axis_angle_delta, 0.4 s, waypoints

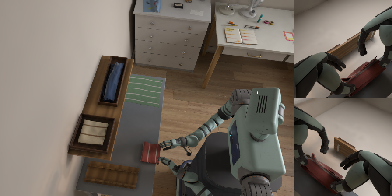R 422 -51 813, 84 34 -43, 43 7 90, 43, tips 13 11 105, 18 66 105, 3 68 105. L 426 31 814, 82 -38 -43, -43 8 -90, 45, tips 13 -11 104, 18 -68 105, 3 -70 105. Base. Camera 515 457 2111, 3 -55 -83, -99 -11 4

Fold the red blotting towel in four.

right position: 1.0 0.0 0.5; rotation: -0.15 0.99 -0.02 13.9; gripper: 4.6; thumb: 0.0 -0.1 0.0; index: 0.0 0.3 0.0; middle: 0.0 0.1 0.0
left position: 0.9 -0.1 0.5; rotation: 0.20 0.98 0.02 13.7; gripper: 4.6; thumb: 0.0 0.1 0.0; index: 0.0 0.0 0.0; middle: 0.0 0.1 0.0
base: 0.0 0.0 0.0
